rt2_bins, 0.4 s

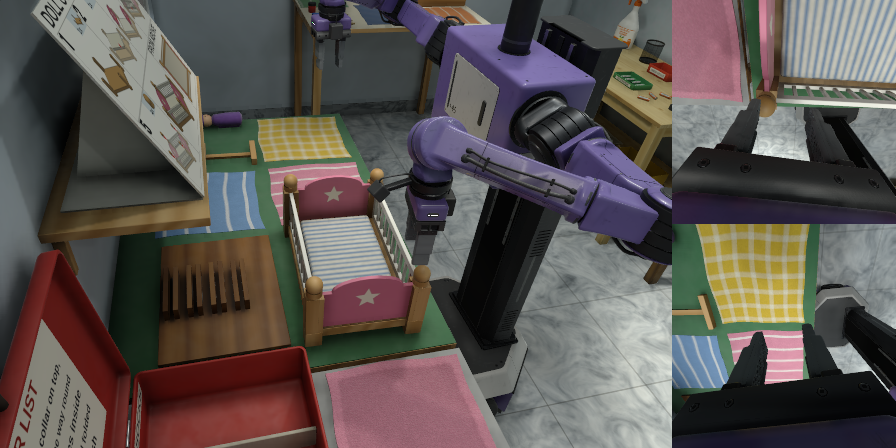R 355 -360 252, 0 0 -100, -100 -9 0, 43. L 379 329 195, 0 0 -100, -21 -98 0, 55. Base. Camera 734 933 793, -24 -73 -63, -96 27 5

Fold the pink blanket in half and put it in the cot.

0 135 143 128 128 128 128 118 136 88 134 128 126 76 106 128 128 128
